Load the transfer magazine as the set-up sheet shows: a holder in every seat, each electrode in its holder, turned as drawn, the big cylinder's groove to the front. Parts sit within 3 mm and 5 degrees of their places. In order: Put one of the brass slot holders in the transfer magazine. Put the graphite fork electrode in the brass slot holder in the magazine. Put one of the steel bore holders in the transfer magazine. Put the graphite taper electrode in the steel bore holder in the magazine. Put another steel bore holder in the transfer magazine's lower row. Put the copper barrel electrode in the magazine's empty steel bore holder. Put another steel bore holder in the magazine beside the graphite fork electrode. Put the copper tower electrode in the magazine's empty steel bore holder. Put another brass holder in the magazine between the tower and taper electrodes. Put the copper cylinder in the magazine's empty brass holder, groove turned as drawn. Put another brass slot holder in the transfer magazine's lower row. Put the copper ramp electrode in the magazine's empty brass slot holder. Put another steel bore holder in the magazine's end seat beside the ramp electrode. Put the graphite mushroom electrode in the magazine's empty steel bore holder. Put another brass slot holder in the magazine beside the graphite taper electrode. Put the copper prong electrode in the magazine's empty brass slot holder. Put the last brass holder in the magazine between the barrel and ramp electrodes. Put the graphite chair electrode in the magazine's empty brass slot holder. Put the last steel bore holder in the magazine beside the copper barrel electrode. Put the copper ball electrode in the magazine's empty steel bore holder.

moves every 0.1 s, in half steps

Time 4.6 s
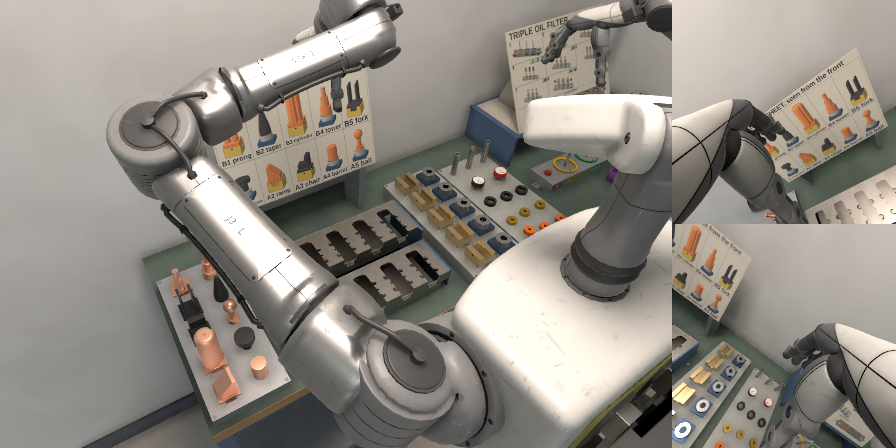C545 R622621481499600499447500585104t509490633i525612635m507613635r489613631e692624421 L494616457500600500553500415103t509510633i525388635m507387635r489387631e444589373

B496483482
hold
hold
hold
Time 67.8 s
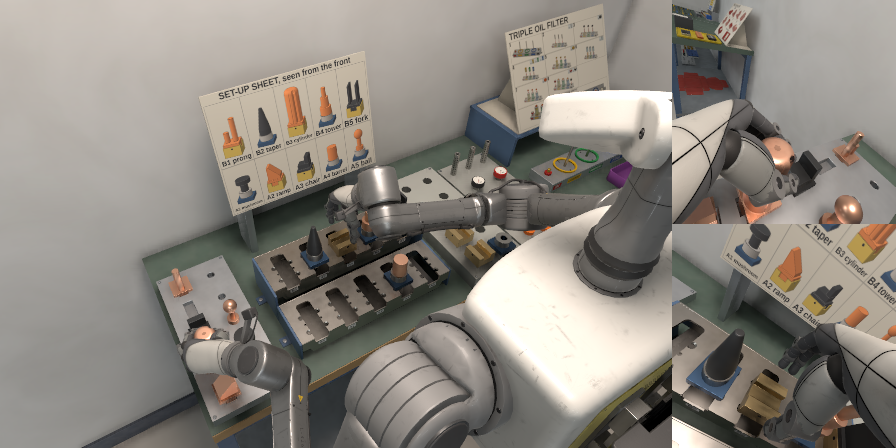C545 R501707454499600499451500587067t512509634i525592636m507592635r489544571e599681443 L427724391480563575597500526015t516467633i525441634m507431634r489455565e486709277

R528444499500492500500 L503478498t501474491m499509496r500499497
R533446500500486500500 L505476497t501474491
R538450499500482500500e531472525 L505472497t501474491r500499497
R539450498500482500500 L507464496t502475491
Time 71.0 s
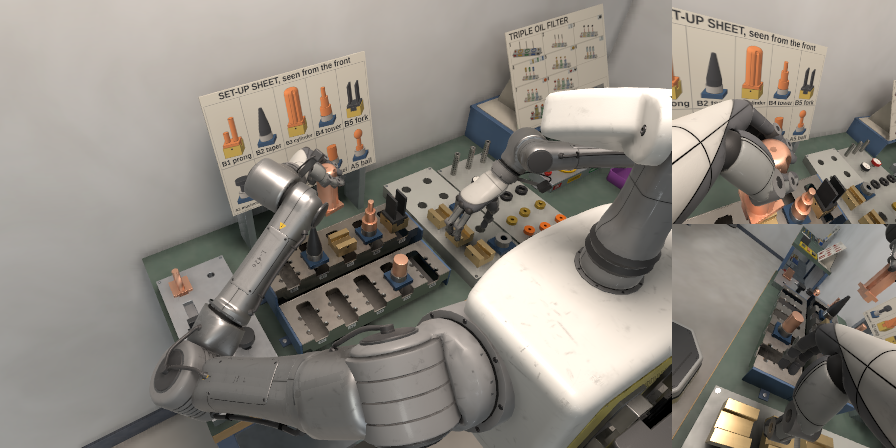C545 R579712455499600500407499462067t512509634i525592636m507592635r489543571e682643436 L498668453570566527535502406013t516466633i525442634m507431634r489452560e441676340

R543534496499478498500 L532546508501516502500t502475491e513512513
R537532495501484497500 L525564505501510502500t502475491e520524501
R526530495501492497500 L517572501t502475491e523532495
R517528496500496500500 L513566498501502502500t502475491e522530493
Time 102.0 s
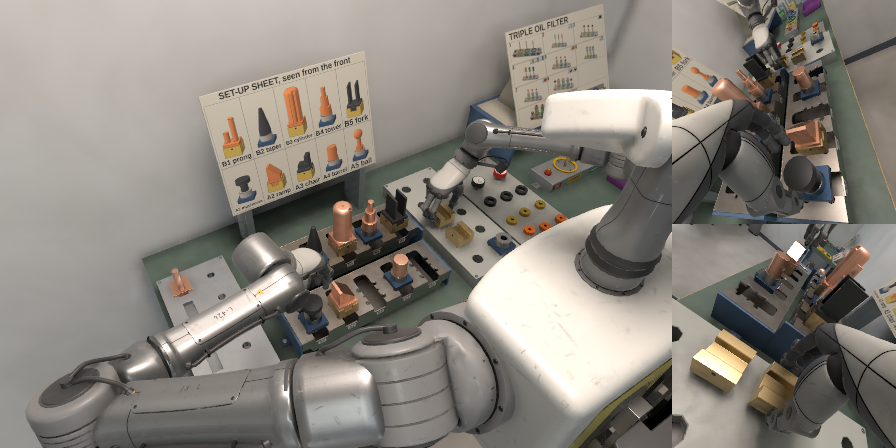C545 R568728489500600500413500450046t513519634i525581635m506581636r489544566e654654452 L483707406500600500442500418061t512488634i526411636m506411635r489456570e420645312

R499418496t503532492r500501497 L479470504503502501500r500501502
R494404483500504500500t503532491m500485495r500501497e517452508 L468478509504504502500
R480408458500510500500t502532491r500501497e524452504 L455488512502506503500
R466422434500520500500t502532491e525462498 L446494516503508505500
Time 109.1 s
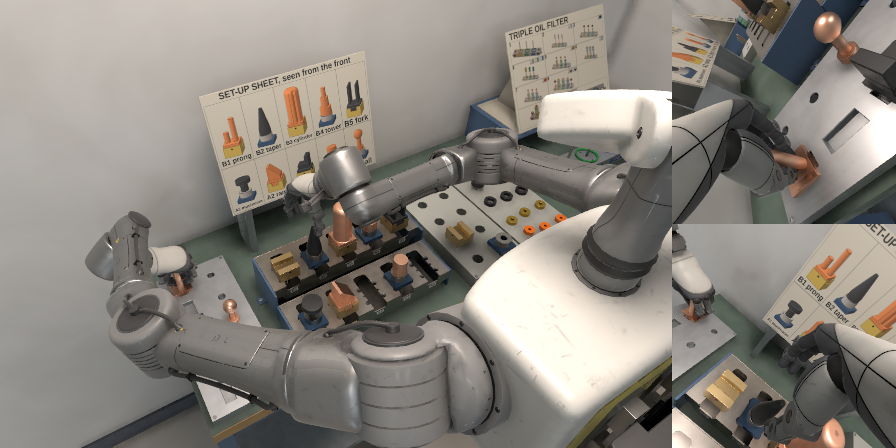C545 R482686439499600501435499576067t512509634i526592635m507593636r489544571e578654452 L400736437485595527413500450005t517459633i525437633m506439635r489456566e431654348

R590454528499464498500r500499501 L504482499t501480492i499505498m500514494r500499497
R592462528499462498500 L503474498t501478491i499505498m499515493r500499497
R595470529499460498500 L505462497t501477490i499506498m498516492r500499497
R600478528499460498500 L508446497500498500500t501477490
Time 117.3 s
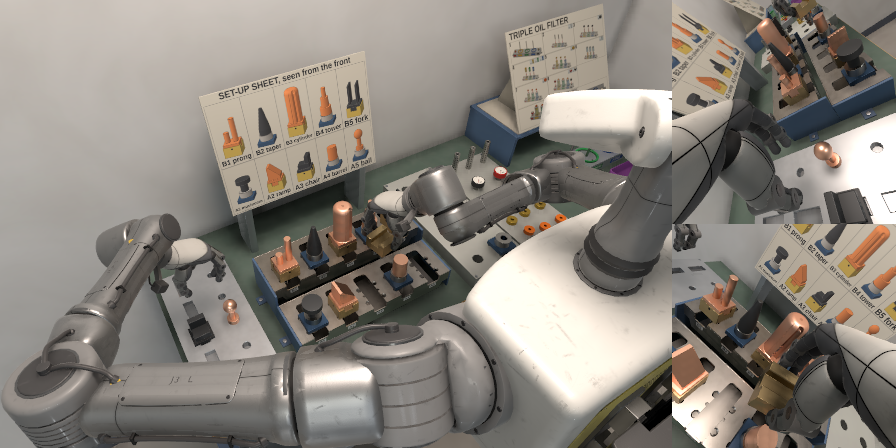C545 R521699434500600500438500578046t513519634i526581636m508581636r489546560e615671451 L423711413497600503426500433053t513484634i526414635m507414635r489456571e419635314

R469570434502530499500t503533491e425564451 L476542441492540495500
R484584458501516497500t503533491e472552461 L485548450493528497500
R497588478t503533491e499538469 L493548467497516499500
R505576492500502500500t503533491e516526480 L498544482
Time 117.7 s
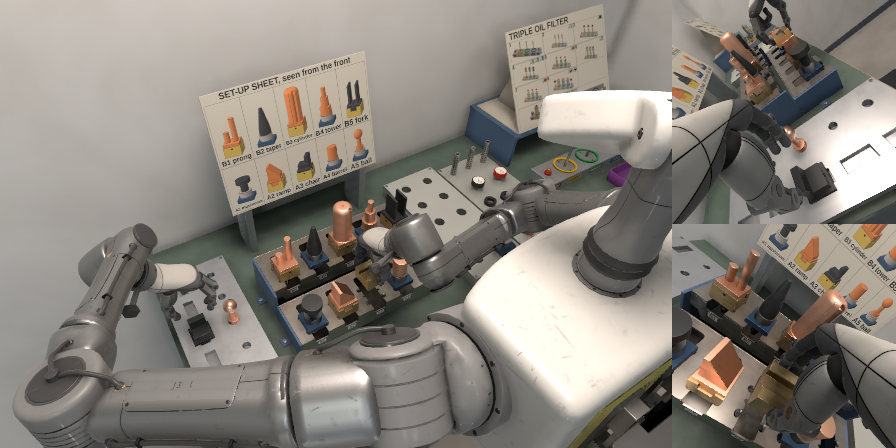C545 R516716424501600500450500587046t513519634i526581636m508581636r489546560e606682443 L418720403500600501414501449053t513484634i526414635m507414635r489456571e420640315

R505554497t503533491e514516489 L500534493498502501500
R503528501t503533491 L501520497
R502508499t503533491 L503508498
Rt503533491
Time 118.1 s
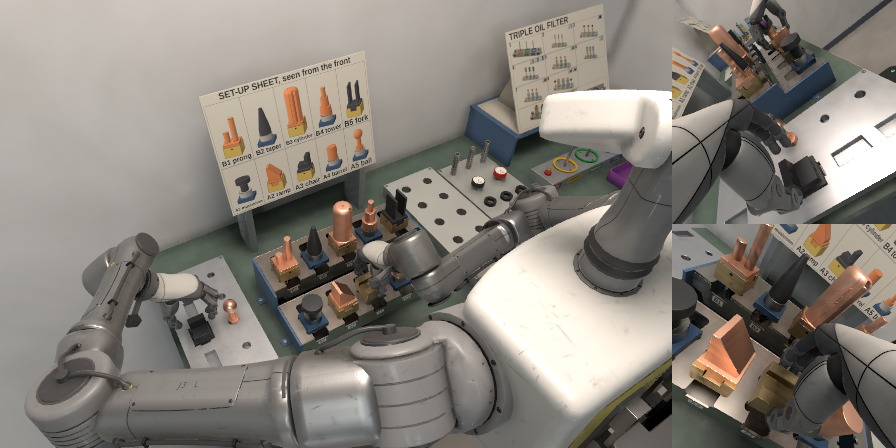C545 R516724424500600500450500587046t513519634i526581636m508581636r489546560e608685441 L418726402500600500413500450053t513484634i526414635m507414635r489456571e420643316

Rt503533491
Rt503533491
Rt503533491
R504496499t503533491 L504496499
R507496500t503533491 L508496502
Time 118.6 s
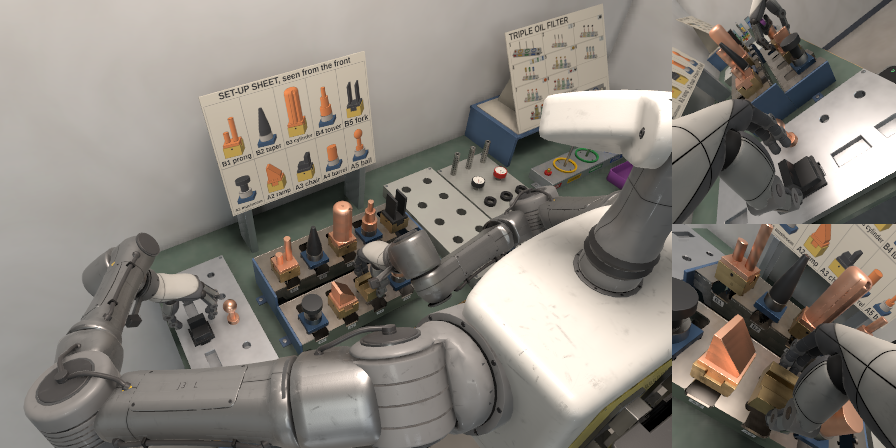C545 R516724424500600500450500587046t513519634i526581636m508581636r489546560e608685441 L418726402500600500413500450053t513484634i526414635m507414635r489456571e420643316

Rt504533491
R506494501t504533491
R503494501t504533491
Rt504533491
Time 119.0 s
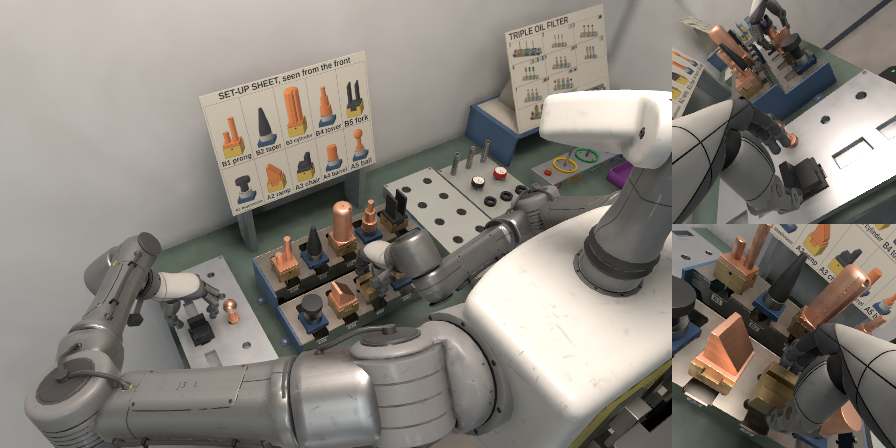C545 R517724425500600500450500587046t513519634i526581636m508581636r489546560e609685441 L419725403500600500413500450053t513484634i526414635m507414635r489456571e420643316

Rt504533491 L503500498t500499500i500502500m500502500
R504498499498502501500t504533491 L504510499t500497500i500501500m500501500
R504500499498504501500t504533491 L504524499499498498500t500491499i499504500m500504499r500500499
R504506502498504501500t504533491 L504538499t500499500i500501500m501500500r500500501
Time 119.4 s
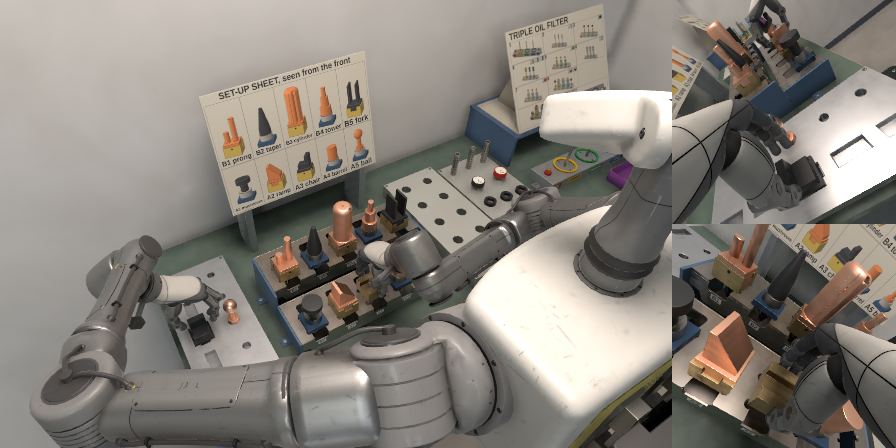C545 R517725425500600499452501588046t513519634i526581636m508581636r489546560e609685440 L419729403501600500414501449045t514479634i525417635m507417635r489456571e421645317

R503510501t504533491 L503544498t500495500i500504500m500503500r500500499
R503512498t504533491 L503538498t499503500i500499500m500500501r500500501
R503508498t504533491 L503526498i500499500
Rt504533490 L504514499m500499500
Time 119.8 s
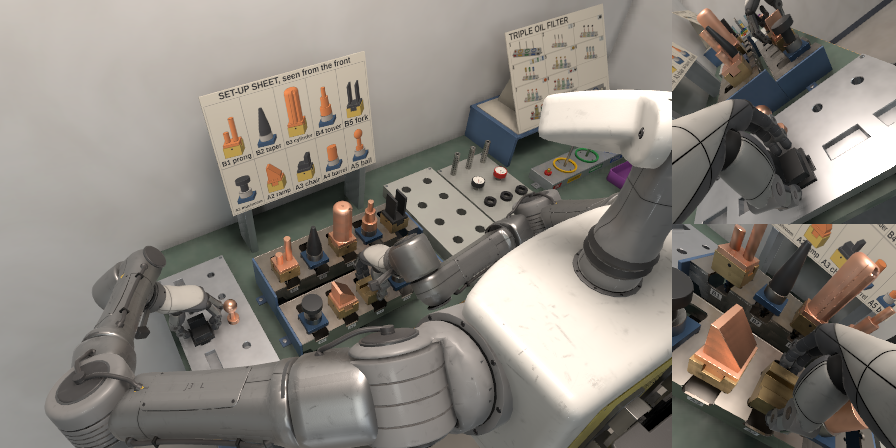C545 R517728425500600499452501588046t513519634i526581635m508581636r489546560e610687439 L419737403501600500414501449047t513481634i525417635m507417636r489457571e422650318

Rt504533490
Rt504533491
Rt504533491
R503498498t503525495i498488498m499487497 Lt500499500i500502500m500502500
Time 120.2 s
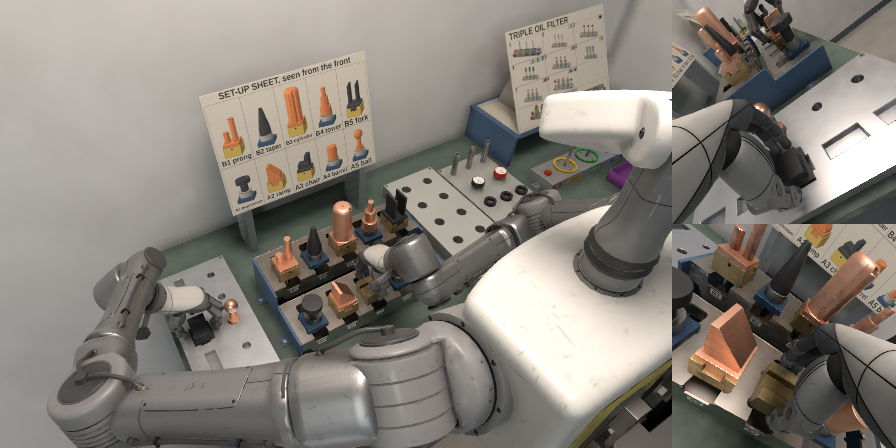C545 R517728425500600499452501588046t513519634i526581635m508581636r489546560e610687439 L419737403501600500414501449048t513482634i526417635m507417635r489457572e423650319

Rt501509499i499496499m500496499 L502496499t501495500i500505500m500505500
Rt500499500i500501500m500501500 L502494499m500505500
Li500505500m500505500
Lt500497500i500505500m500505500
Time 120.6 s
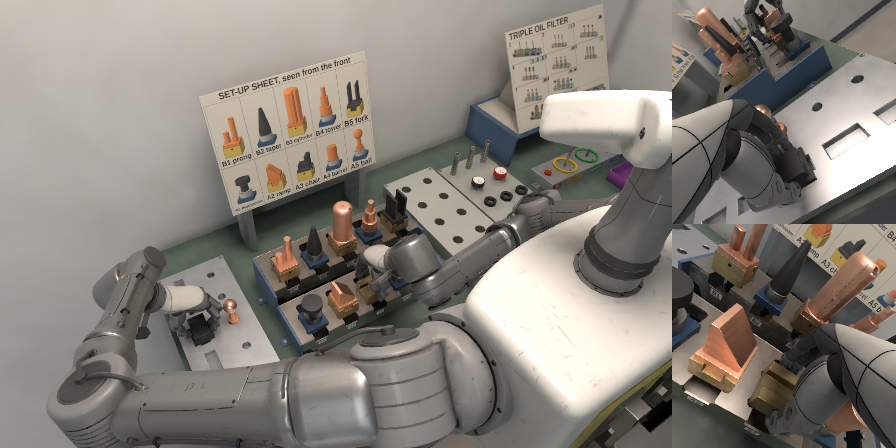C545 R517728425500600499452501588050t513517634i526583636m508583636r489546560e610687439 L419737403501600500414501449037t514477634i526423635m507423635r489457572e422650319

Rt500500499i500501500m500501500 Li500505500m500505500
R502494499t500498500i500503500m500503500 Lt500502500i500505500m500499500
R502478499t499494500i500507500m500506500r500499503 Lt500495500i500502500m500503499r500500499
R503456501t499493500i500508500m500508500r500499506 Lt501483497i499507498m500508497r500500497
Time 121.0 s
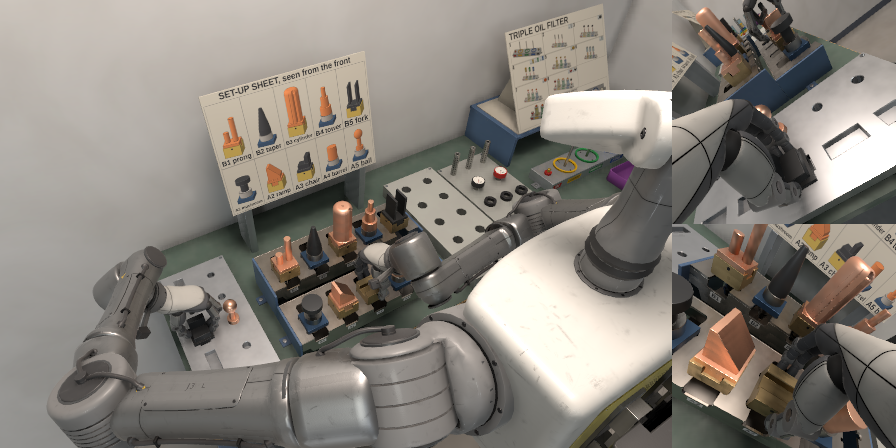C545 R517725425500600499452501588059t512513634i526588636m508588636r489546562e610686440 L419737403501600500414501449035t514476634i526426636m507425635r489456571e422650319

R504430509i500506500r500499506e487472525 Lt503471492i498512496m500514495
R506410520500496500500m499503500r500499506e488458534 L503494498t503470490i498515495m499515494r500500497
R508400538500492500500r500499505e499444543 L503478498t503469490i498516495m499516494r500500497e495484503
R512400555500488500500r500499504e514436548 L504456499t503470490r500500497
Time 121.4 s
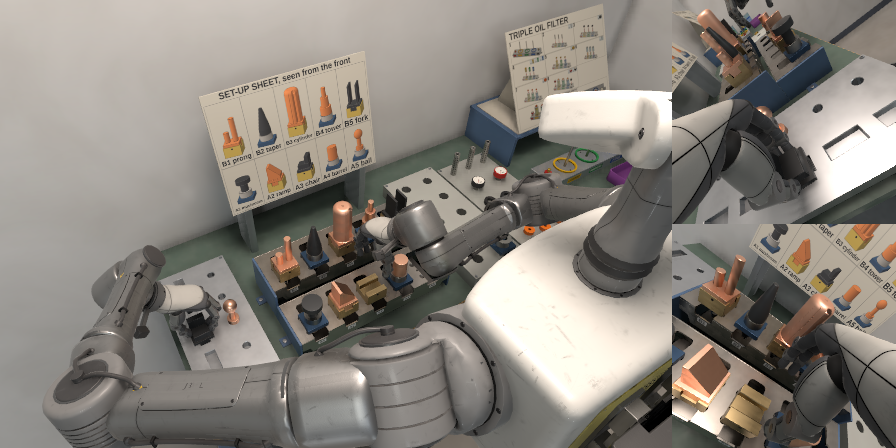C545 R518707430500600499449501586067t512509634i526592636m507592636r489544570e609679446 L419734403501600500414501449032t515474634i525426635m507426635r489456567e422649318

R515402564500484500500r500499502e527428549 L504426499t503470490r500500497
R519406569500480500500e538426547 L508404502500502500500t503470490r500499497
R521412570500478500500e547424543 L524398504500508500500t503470490r500499497
R525422572500476500500 L549408509500516500500t502470490r500499497
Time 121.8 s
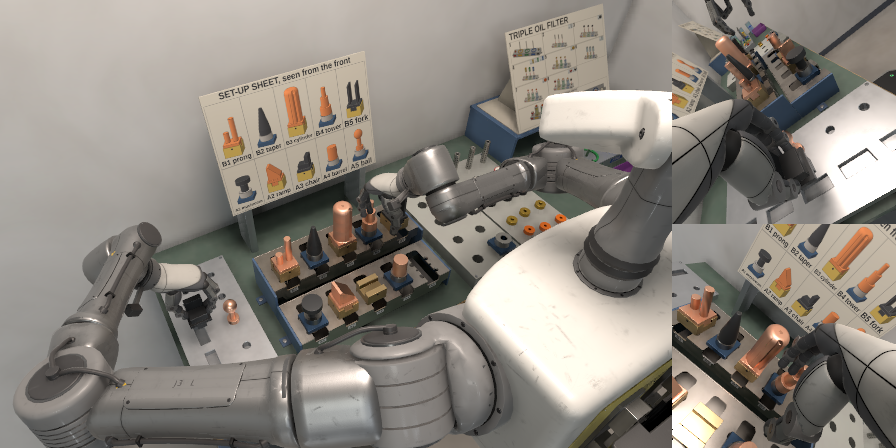C545 R521689444500600499437501578067t512509634i526592636m507592636r489543571e616664455 L422717403500600500412500452032t515474634i525426635m507426635r489455563e419639315

R533446584500470500500 L576424515500530500500t502470490
R545474595500464500500 L595440522500544500500t502470490r500499498
R559496598501458502500 L608456523500552500500t502470490
R571508595501456502500 L612466525499552498500t502470490r499498499e509504568
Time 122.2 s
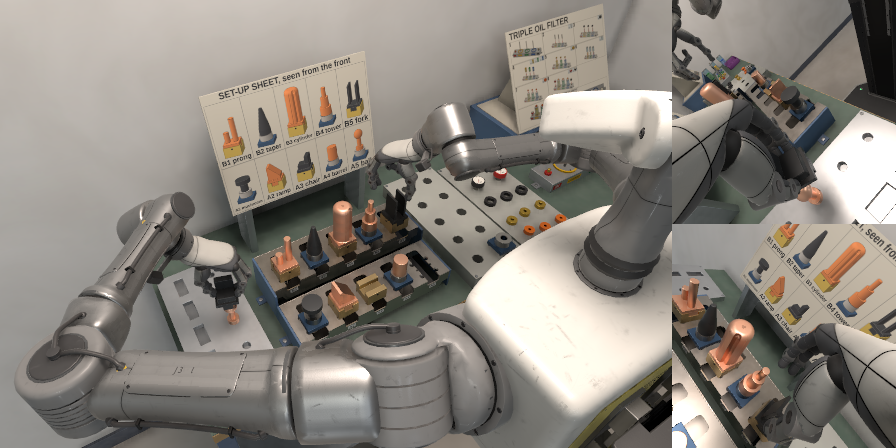C545 R530685463501600499418501558067t512509634i526592636m507592636r489543571e635652458 L440706407500600500402500481032t515474634i525426635m507426635r489454560e419636320

R584516581501454502500 L613472524499554498500t502470490e512506578
R594520568499452503500 L615474523500554500500t502470490e517506585
R602528551499452503500 L615476523500554500500t502470490
R607536536501454502500 L613474524500554500500t502470490
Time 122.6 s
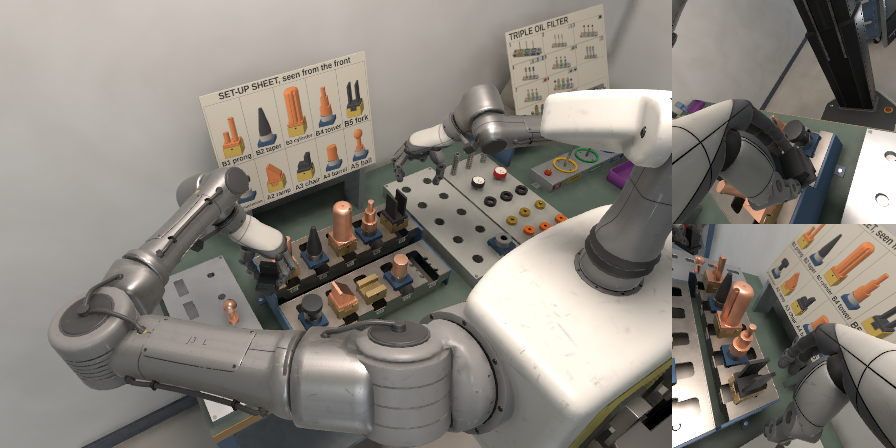C545 R549689476500600500404500527067t512509634i526592636m507592636r489543571e657641454 L463701413499600500402499519032t515474634i525426635m507426635r488453560e422636335

R607544519500456500500 L613476524499554498500t502470490
R606550505500458500500 L613476524500554500500t502470490
R605556494500462500500 L612478522500554500500t502470490e549502604
R603558483499466498500 L612480522500554500500t502470490
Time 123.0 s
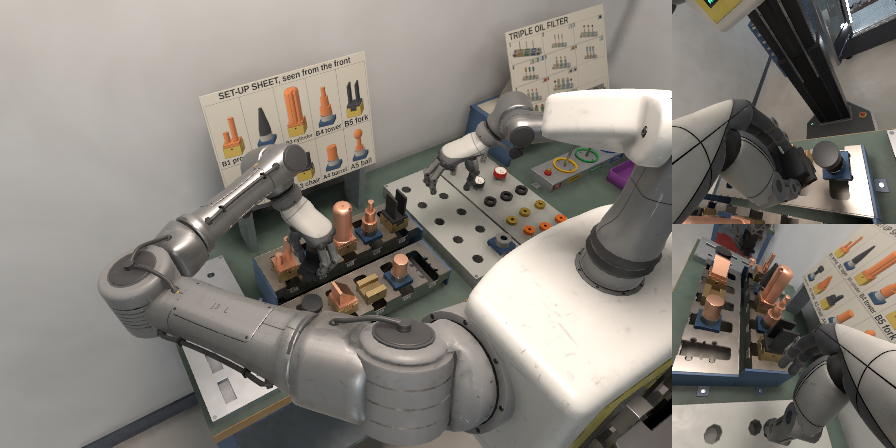C545 R570699478500600501400500499067t512509634i526592636m507592636r489543571e673633446 L486697418499600501416499555032t515474634i525426635m507426635r488453560e430638354

R602556474499468498500 L612486522500554500500t502470490
R599556469497468499500 L611494521500552500500t502470490
R598556463499470498500 L601512520499548498500t502470490
R595556460499472498500 L589534516501542497500t502470490
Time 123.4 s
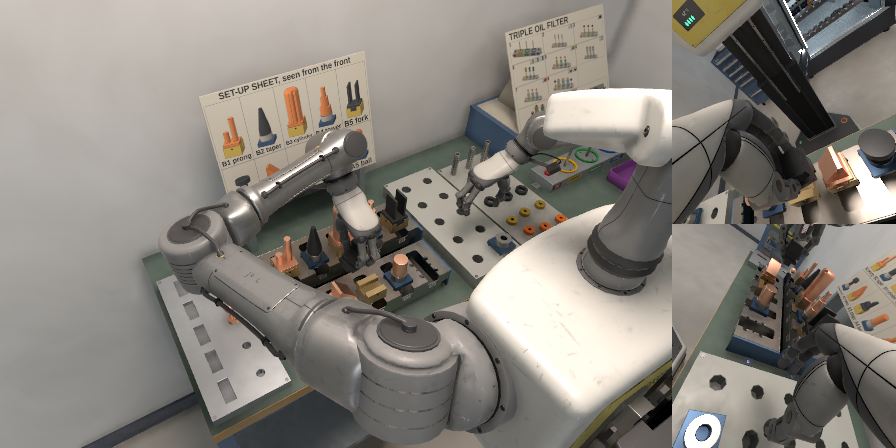C545 R590711472499600501403499477067t512509634i526592636m507592636r489543571e683629438 L508698423500600500441500581032t515474634i525426635m507426635r488453560e444640374

R589558457499476498500 L567560511502528499500t502470490i499516496m499516495e564534551
R578558459498482497500 L545576507503516501500t502470490e548536531
R553554468498488497500 L522572500t502470490
R530542480 L508554497502502499500t502470490
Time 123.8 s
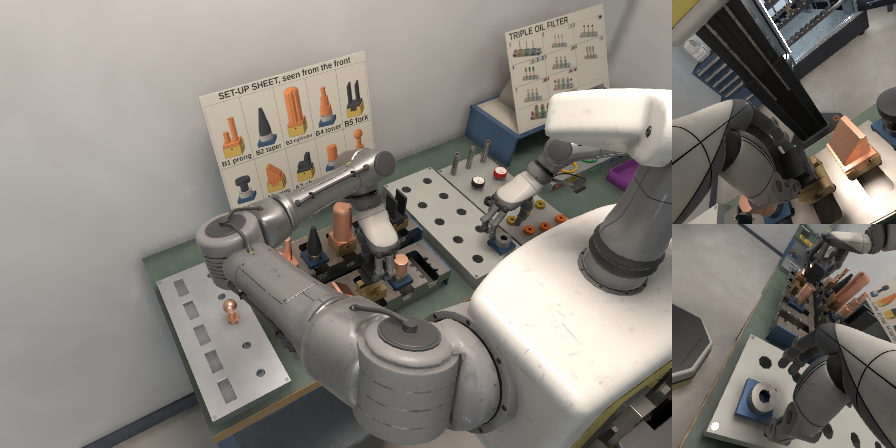C545 R604722465499600500406499466067t512509634i526592636m507592636r489543571e688628433 L517712425500600500450500587032t514474634i526426635m507426636r488453560e455647382

R512524490 L499528498t502470490
Lt502470490
Lt502470490
Lt502470490
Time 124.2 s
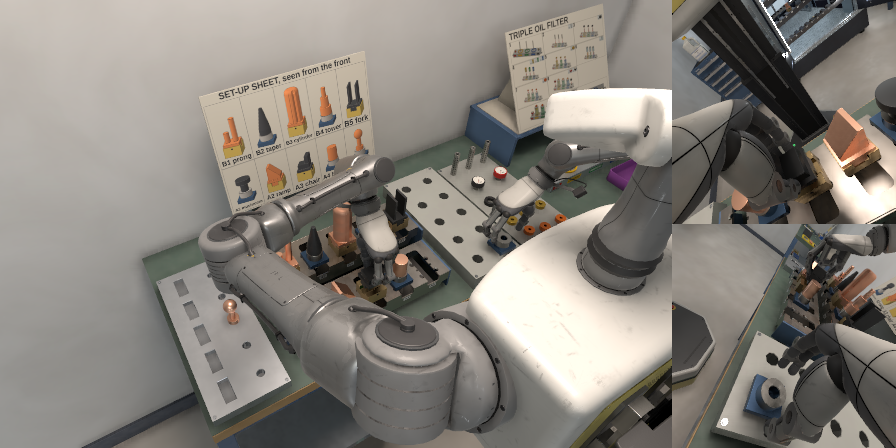C545 R605724465500600500406500466067t512509634i526592636m507592636r489543571e689629432 L517714425500600501451500587032t514474634i526426635m507426636r488453560e455650382

Lt502470490
Lt502470490
R498498497 L498498497t502470490
R495498496 L495498496t502470490
Lt502470490
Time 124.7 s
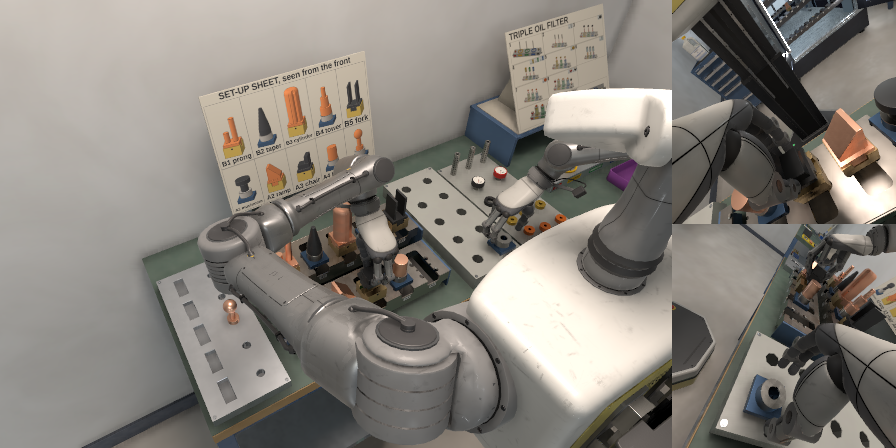C545 R605724465500600500406500466067t512509634i526592636m507592636r489543571e689629432 L517714425500600501450499587032t514474634i526426635m507426636r488453560e455650381

L497498495t501470490
R499498496 Lt501470490
Lt501470490
R499500496t501504501i500498500m500497500 L501498497t501470490m500516494
R501512497t501506501i500496500m500495500 L504500495499500498500t501470490
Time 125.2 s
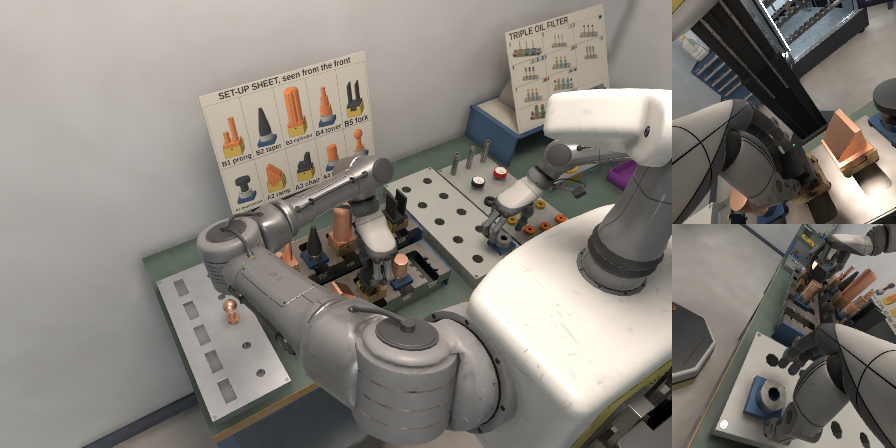C545 R605725464500600500406500466066t512510634i526592636m507592636r489543571e689629432 L516714425500600501450500587032t514474634i526426635m507426636r488453560e455650381

R501522497t501505500i500495499m500495499 L506502494498500497500t501470490
R499526496t501504500i500495500m500494500 L503508493498500497500t502470490
R499520496t501503500i500495500m500496500 L499514496t502470490
Rt500503500i500498500m500498500 L498518497t502470490
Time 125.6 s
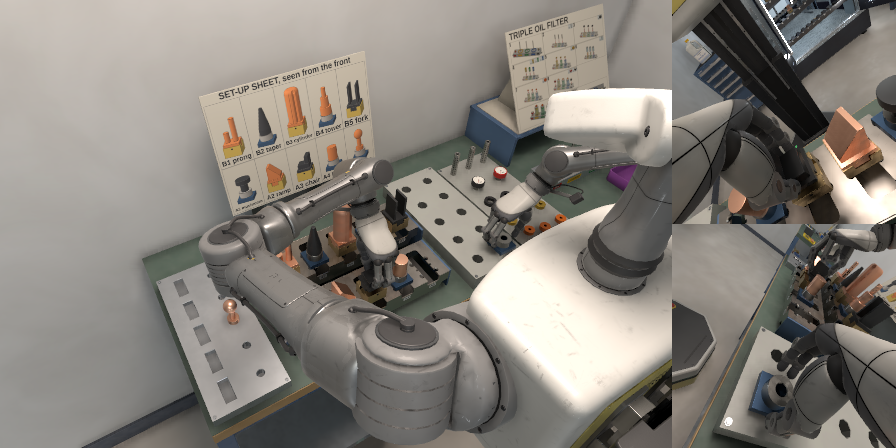C545 R605729464500600500406500466053t513516634i526585635m507584636r489543571e688633432 L517716424502600499450502587032t514474634i527427635m508426636r488453560e455651381

R499502498t500499500 L498516497t502470490
Rt500499500i499500500m500499500 L499514496t502469490
Rt500506499i499496500m500497499r500500499 L501508497t502469490
Rt500502500i500499500m501500500r500500501 L501504497t502469490
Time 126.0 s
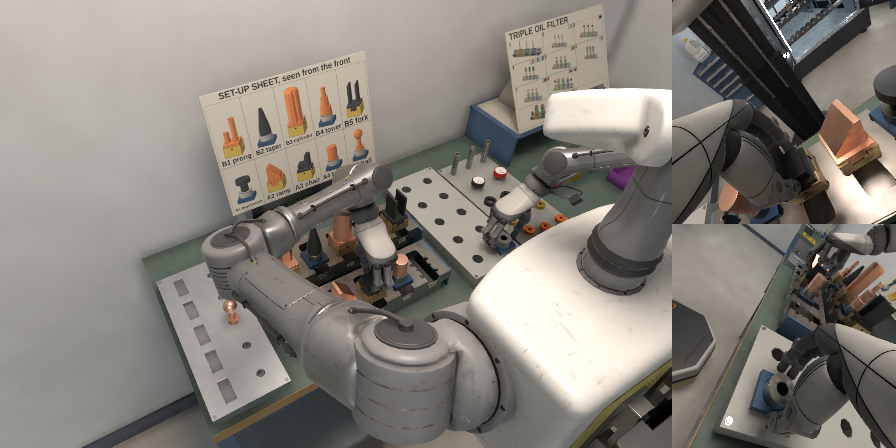C545 R605730464500600500406500466049t513517634i525583635m507583635r489543571e688634433 L517720424502600499450502587032t514475634i527427635m508426636r488453560e456653381

Rm500501500r500500501 Lt502469490
R499498496 Lt502469490
Lt502469490i497515496
Rt500502500i500498500m500498500 Lt501479494i498510497m499510496
R499496498t501505500i500495500m500495500 Lt500495499i500502499m500503499
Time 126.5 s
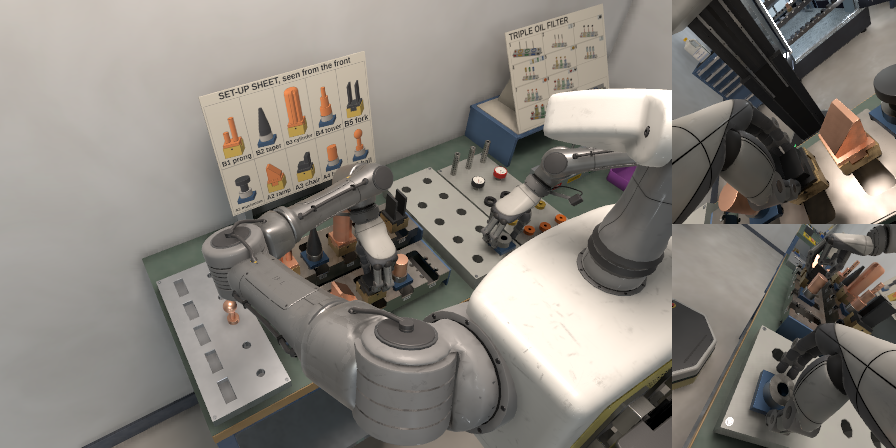C545 R605730464500600500406500466047t513519634i526582635m507582635r489543572e688633433 L517720424502600499450501587032t514475634i526427635m508426635r488453560e456653381

L499498496t500501500i501500500m500499500
Rt501505500i500496500m500495500 Li500499500
R501496497t501504500i500496500m500495500 Lt500500499i500499500m500499500
Rt501504500i500496500m500495500 Lt500500499i500499500m500499500
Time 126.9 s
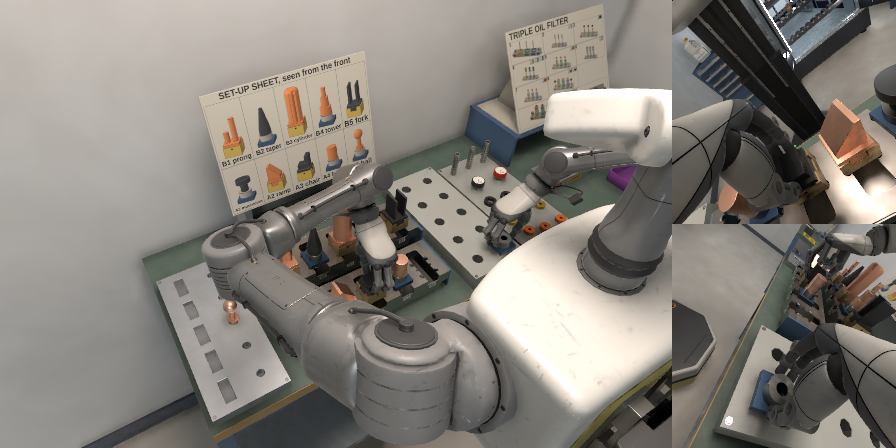C545 R605730464500600500406500466036t514524634i526577635m507577635r489543572e688633432 L517720424502600499450502587036t514478634i527425635m508424636r488453560e456653381

Rt500499500i500496500m501500500 L499494498t500503500i500497500m500496500
Rt500507499m500496499r500500499 L501478497t499506500i500493500m500493500r500502504
Rt502519495i499492498m500491497r500500497 L501458497t499508501i499490500m499491500r501503507
Rt503527492i498489497m499487495 L498438497t499504500i499493500r501503507
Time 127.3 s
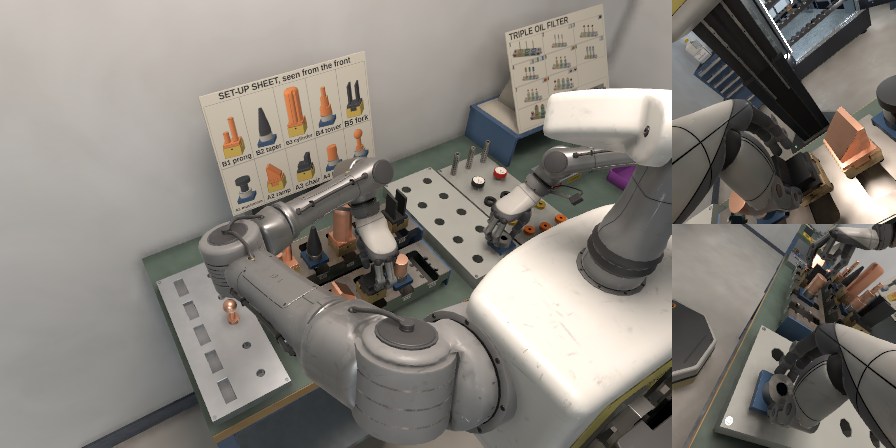C545 R605730464500600500406500466033t515526634i526575635m507575635r489543570e688633432 L517714424502600500450501587052t513484634i526416635m507416636r489456566e455651381

R498492497t502521494i499491497m499490496r500500497 L492430495500498500500r500501506
R498476497t502521494i499489497m500488496r500500497 L474440493500490500500r500500504
R498456497t502522494r500500497 L451454491497478499500
R497432495t502525493i498487497m500487496r500500497 L426472486497464499500e442478452
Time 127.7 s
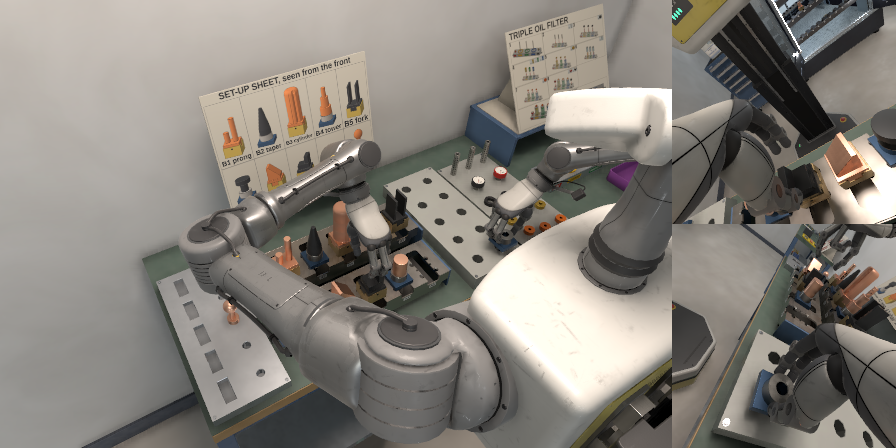C545 R605725464500600500406500466032t515527634i526575635m507575635r489543566e689631432 L511703424502600499442502581053t513484634i526415635m507414636r489456570e449645378

R490420492t502528491i498486496m499485495r500501497 L413484483500452500500r500500501
R472428487t503530490i497485496m499484494r500501497e499462506 L404492481500446500500
R450446478500500500500t503530490r500501497 L405496483500446500500
R424464471t503530490 L406504484500446500500
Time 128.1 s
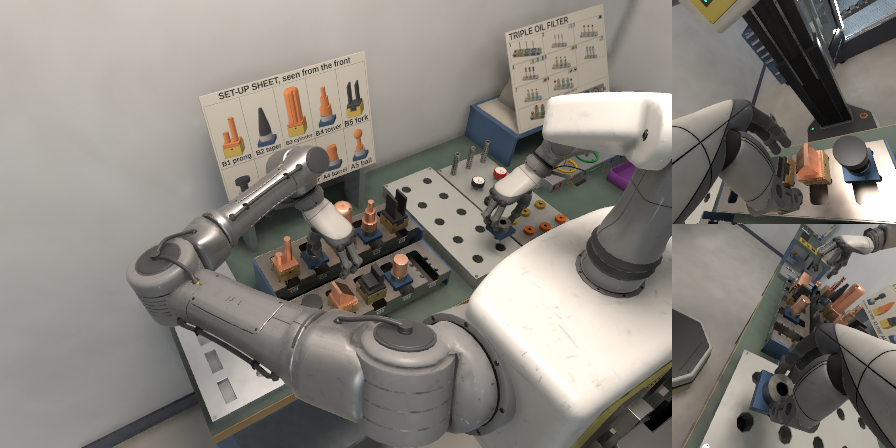C545 R598712462500600500406500466031t515527634i525575635m506574635r489545562e689623433 L492702420502600500416501554053t513484634i526415635m507414636r489456571e435643362

R408474464t503530490i498485496r500501498 L406506484500446500500
R401482462t503530490 L405510483500446500500e459490422
R399484458t503530490r500502499 L405512483500448500500
R396486458t502530490 L405518483499448503500
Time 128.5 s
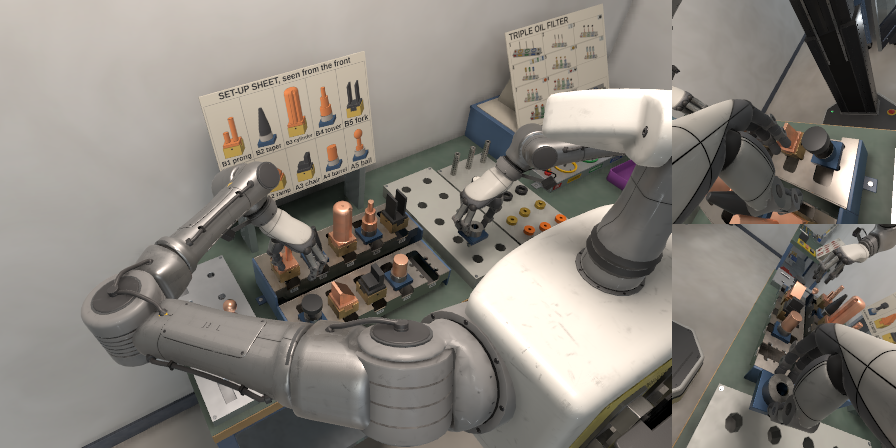C545 R578709454501600500406501466031t515527634i526574635m506574635r489546560e681631439 L472704418502600500402502519053t513484634i526415635m507414636r489456571e426641345

R398488457t502530490 L407520482499446503500
R399490458t502530490 L405520483501446502500
R403494461t502530490 L405522483500446500500
R416506466t502530490 L405526483500446500500e487498444
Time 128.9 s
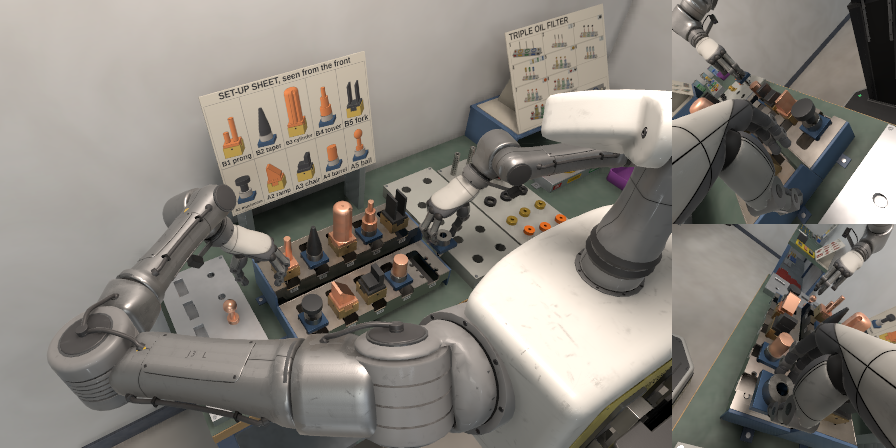C545 R557708446501600500406501466031t515527634i526574635m506574635r489547560e668644447 L453709415501600499402501480053t513484634i526415635m507414636r489456571e422641330

R438522474t502530490 L409528485501448502500e490496452
R466544484t502530490 L416532485501454502500e494502458
R490558492t502530490 L434538486501464502500e499512472
R501556497t502530490 L459538491501478502500e502518489
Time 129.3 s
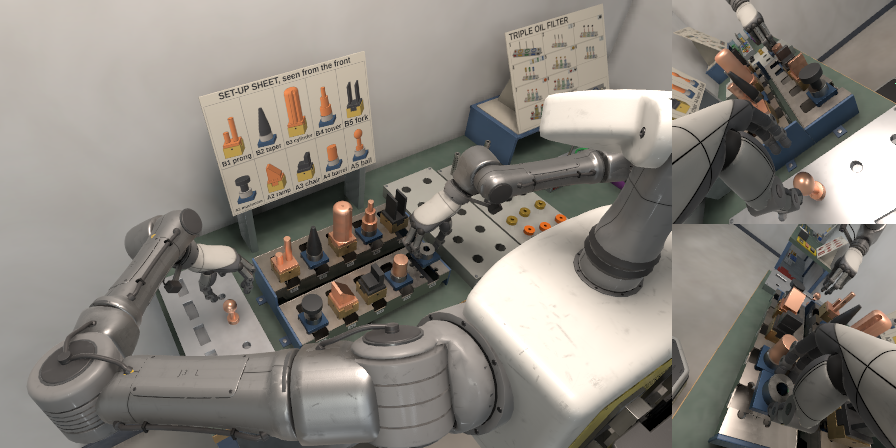C545 R550718444501600500406501466031t515527634i526574635m506574635r489547560e660655448 L437716412501600499412500452053t513484634i526415635m507414636r489456571e420640320

R503542498t502530490 L481534496e505520504
R503520501t502530490 L493518497e504514507
R503504498t502530490m500485495 Le502506506
Rt502530490
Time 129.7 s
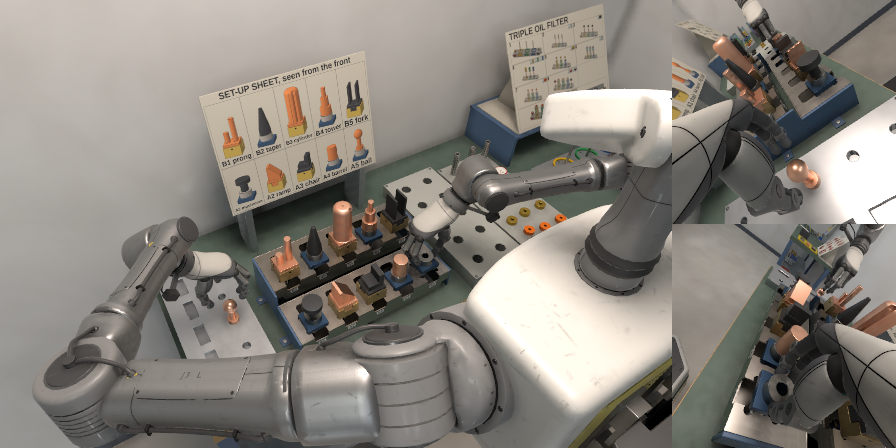C545 R550723444500600500406500466031t515527634i526574635m506574635r489547560e660658447 L435720412500600500413500450053t513484634i526415635m507414636r489456571e421643320

Rt502530490 L503498498
Rt501530490m500485494
Rt501530490
Rt501530490 L504498499
R504496499t501530490 L506498501
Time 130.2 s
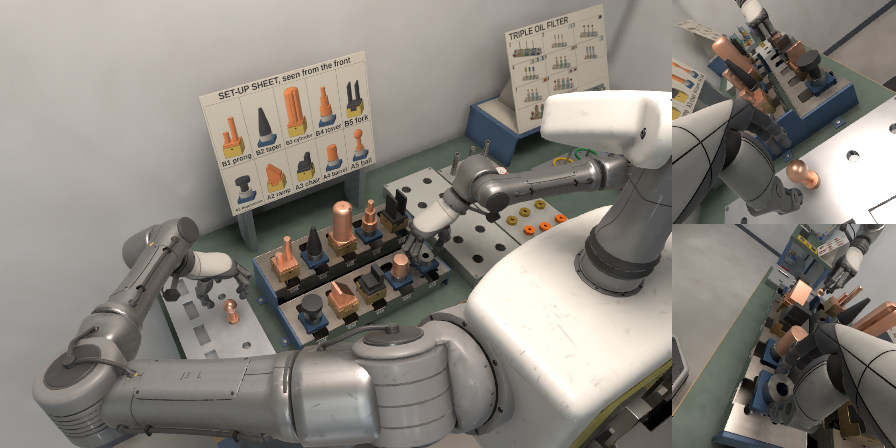C545 R551723444500600500406500466031t515527634i526574635m506574635r489547560e660658447 L435720412500600500413500451053t513484634i526415635m507414636r489456571e420643320

Rt501530490
Rt501530490
Rt501530490
Rt501530490
R499498498t501530490 L502506499t500497500i500503500m500504499
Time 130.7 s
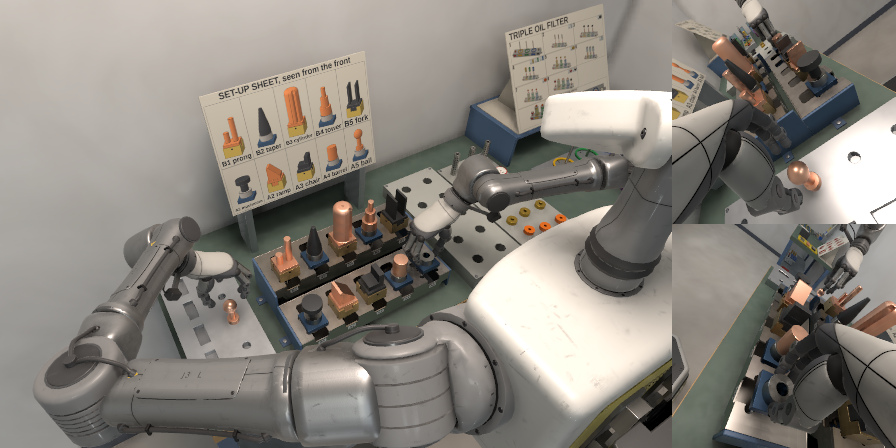C545 R551723444500600500406500466031t515527634i526574635m506574635r489547560e660658447 L435720412500600500413500451053t513484634i526415635m507414636r489456571e421643320

R499500498t501530490 L503520498502498499500t501495501i500505500m500506500
R499504498499502503500t501530490 L503536498i500505500m500505500
R501510497t501530490 L502548496t501496500i500505500m500504500
R501514497500500500500t501530490 L502550496i500501500m500502500
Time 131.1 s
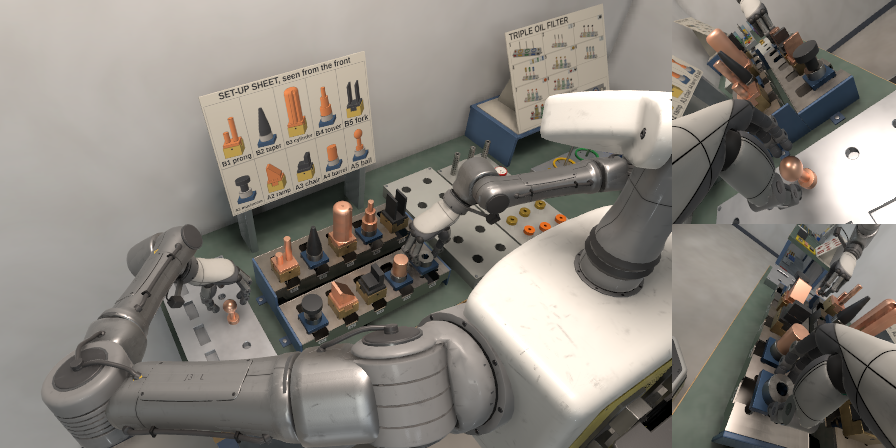C545 R551724444499600500406499467031t515527634i526574635m506574635r489547560e660659446 L436727412501600500413501450042t514479634i526421635m507420635r489456571e422647321

R502512499t501530490 L503540498t501492499i500504500m500505499r500500498
R502508499t500530490 L502524499t500499500i500501500m500501500r500501500
Rt500531490m500486495 L502512499r500500501
Rt500531490 Li500499500r500500501
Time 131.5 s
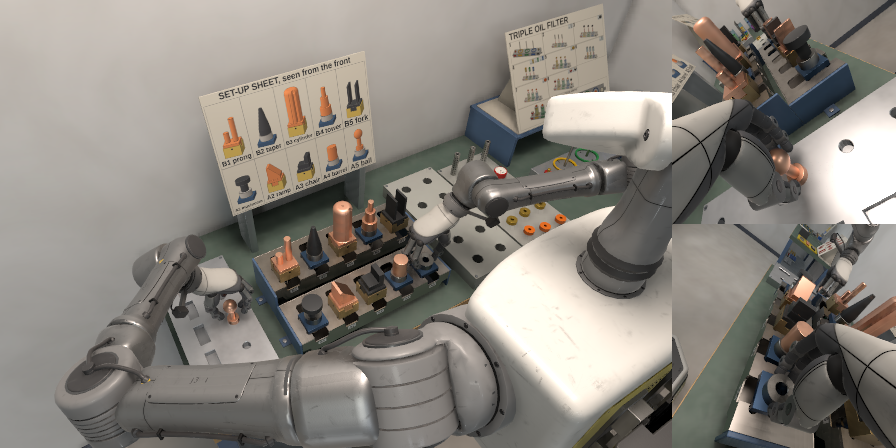C545 R551726443500600500406499467031t515527634i526574635m506574635r489547560e660660446 L436733412501600500413501450037t514476634i526423635m507423635r489457571e423651322

Rt500531489 Lm500499500
Rt500531490
Rt500531490 L500498500
Rt500531490
R501500502t500531490
R499496503t500531490
